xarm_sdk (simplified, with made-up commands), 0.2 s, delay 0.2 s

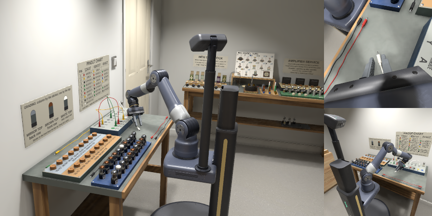R 427 -204 40, -40 48 -78, 78 63 -1, 22. Base. Camera -168 1675 767, 21 -93 -29, -97 -23 3
arm.set_servo_cartesian([426.5, -203.5, 39.5, -179.4, -38.3, 128.7])
arm.set_gripper_position(174)
base.move(0.0, 0.0, 0.0)

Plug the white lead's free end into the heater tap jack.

arm.set_servo_cartesian([423.3, -198.6, 22.0, -180.2, -37.8, 129.7])
arm.set_gripper_position(143)
